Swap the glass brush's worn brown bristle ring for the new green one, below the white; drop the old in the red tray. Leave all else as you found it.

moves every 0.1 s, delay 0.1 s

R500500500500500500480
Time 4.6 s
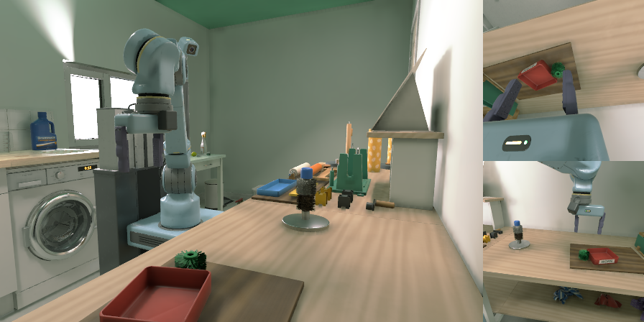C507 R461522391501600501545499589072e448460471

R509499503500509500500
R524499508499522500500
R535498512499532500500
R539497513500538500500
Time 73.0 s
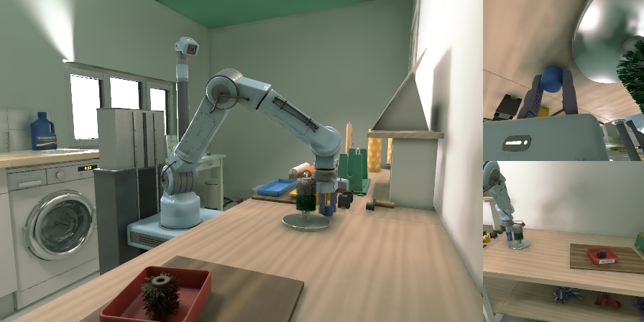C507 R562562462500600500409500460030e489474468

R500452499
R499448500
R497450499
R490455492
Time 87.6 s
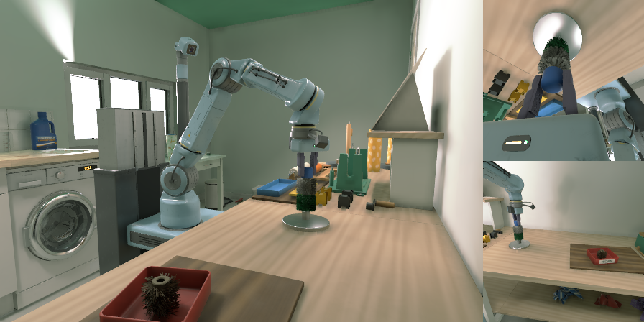C507 R543536445500600500412500453033e489461502

R500500501500500500500
hold
R499500499500496500500
R498500497500490500500
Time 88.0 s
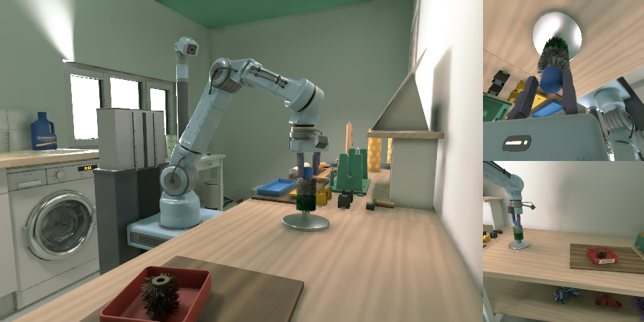C507 R543536445500600500412500452042e489461502

R500500495500475500500
R504500494500458500500e496501486
R507500494500450500500
R508499495500448500500
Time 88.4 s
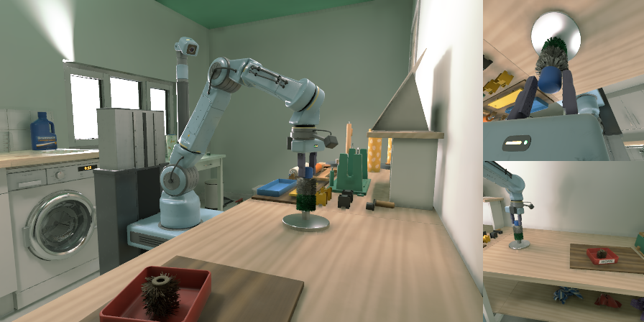C507 R543536443500600500444500417042e487461497

R509500498500447500500
R509500499500446500500
R509500501500446501500
R509500503500446501500
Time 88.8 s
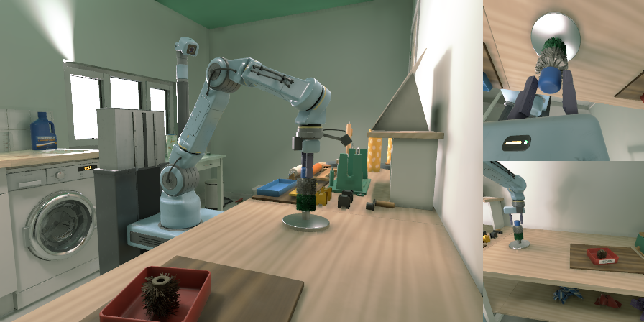C507 R547536442500600500522500402042e487462493

R508501505500444500500
R506500506500445500500
R505499507500446500500
R504500509500446500500
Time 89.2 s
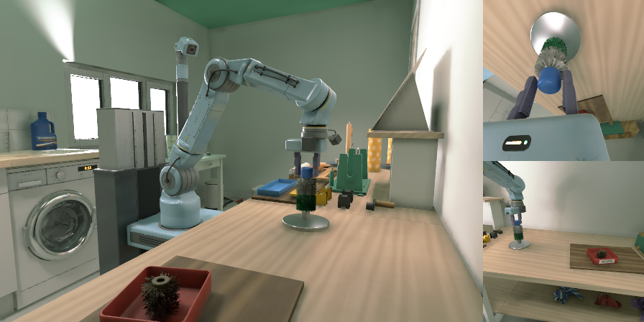C507 R550536445500600500588500452042e486462490

R502500509500445500500
R499500509500445501500
R497500509500445501500e490497494
R496500508500447500500
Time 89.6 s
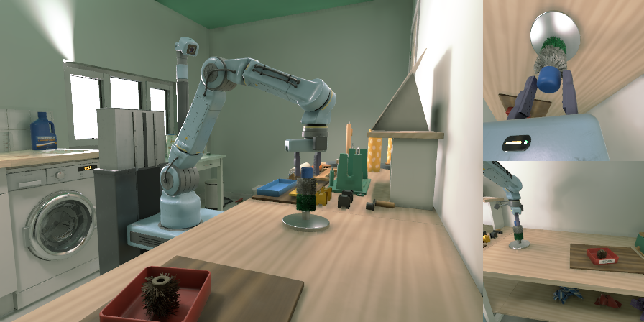C507 R551536449499600500594500533042e482461488

R495500507500448500500
R494500506500448500500
R492500504500447500500
R491500503500447500500
